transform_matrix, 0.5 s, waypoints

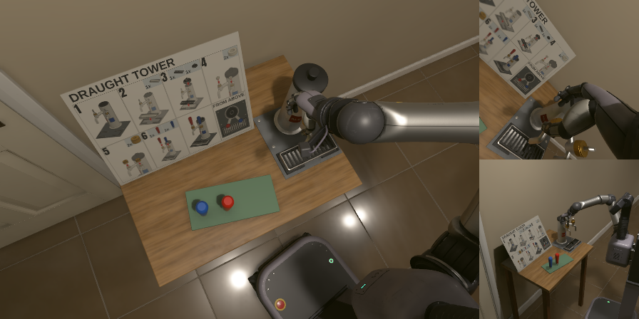R 504 -58 1055, 0 1 -100, 97 -24 0, 42, tips 12 12 104, 20 66 105, 5 66 105, -9 34 55. Base. Camera 371 255 1668, 21 -24 -95, -60 -80 7
matrix: 0.239 0.971 0.000 0.504 0.971 -0.239 0.006 -0.058 0.005 -0.002 -1.000 1.055; gripper: 0.042; thumb: 0.012 0.012 0.104; index: 0.020 0.066 0.105; middle: 0.005 0.066 0.105; ring: -0.009 0.034 0.055
base: 0.000 0.000 0.000

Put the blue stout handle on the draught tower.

matrix: -0.302 0.953 0.001 0.499 0.953 0.302 0.001 0.148 0.001 0.001 -1.000 0.983; gripper: 0.044; thumb: 0.012 0.011 0.104; index: 0.021 0.067 0.105; middle: 0.005 0.067 0.105
